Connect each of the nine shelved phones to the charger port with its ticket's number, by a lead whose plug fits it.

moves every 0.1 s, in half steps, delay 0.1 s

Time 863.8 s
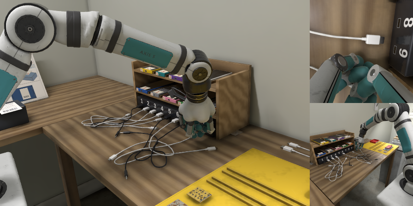C520 R527607464503595532598504481005t500492646i479507590m506508647r513503614l508493616e432513420

R527500444500506500500
R527502447500506500500
R525504450500504500500
R516506463
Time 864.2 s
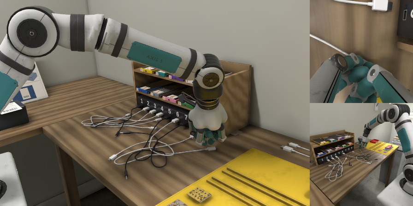C520 R532607454503595532597504477005t500492646i479507590m506508647r513503614l508493616e435514417

R506510481500502500500
R501512494
R499512502
R498508512498498499500
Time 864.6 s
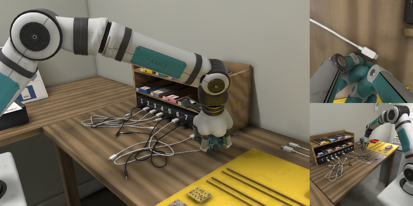C520 R534610450504595532597504476005t500492646i479507590m506508647r513503614l508493616e437516415

R495502522498496499500
R491498532500494500500
R491498536500492500500
R488498539500492500500
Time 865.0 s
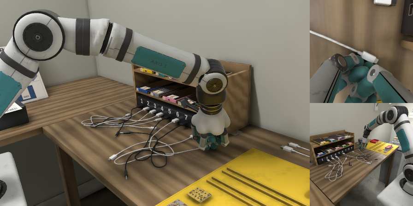C520 R533611457502595531598504481005t500492646i479507590m506508647r513503614l508493616e437516418

R484496537501494498500
R487496527503496499500
R490492517502496501500
R496480503
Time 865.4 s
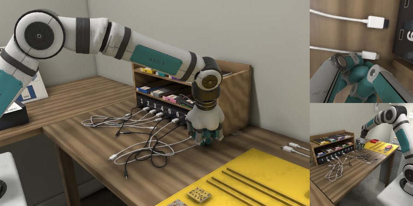C520 R531611463501595532599504484005t500492646i479507590m506508647r513503614l508493616e437516420

R500466496
R502462492
R501466494
R499480497
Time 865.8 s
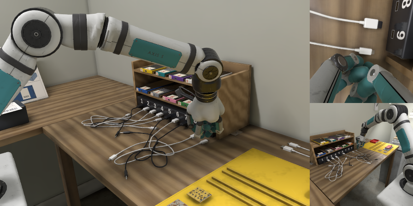C520 R531604462501595532599504485005t500492646i479507590m506508647r513503614l508493616e435515420

R498492499
hold
hold
R483488486498500499500
R469478474496502500500
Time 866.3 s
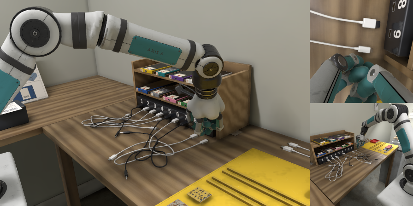C520 R530602462501595532599504485005t500492646i479507590m506508647r513503614l508493616e435514420

R463470468494510499500
R469474469496516500500
R483478477497526501500
R496484486498532503500
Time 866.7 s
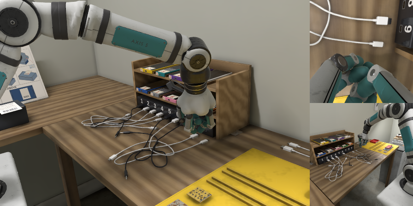C520 R524596455505596528596503472005t500492646i479507590m506508647r513503614l508493616e425507416

R502488492501534503500
R505488491501536503500
R503486490501536503500
R503488490501536503500
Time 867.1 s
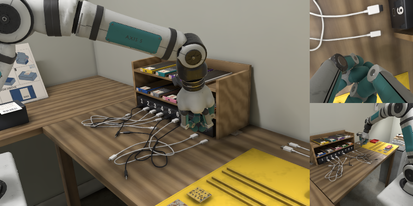C520 R525594453510596526585505448005t500492646i479507590m506508647r513503614l508493616e423506416

R503488490499536502500
R503488490500536500500
R503488490502536501500
R503486490502534501500
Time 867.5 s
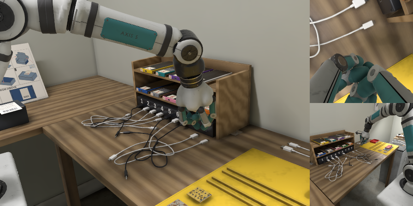C520 R526592451515596523570506428005t500492646i479507590m506508647r513503614l508493616e421505416

R503488490501534503500
R502488492501536503500
R503488490502536501500
R501488489502534501500
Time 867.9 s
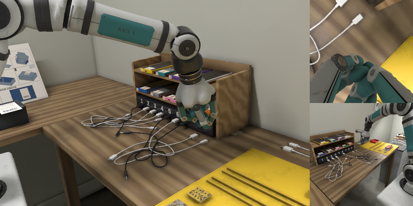C520 R527590449519596519548508412005t500492646i479507590m506508647r513503614l508493616e419504415

R502490492502528501500
R503492495502520501500
R500494496500510500500
hold
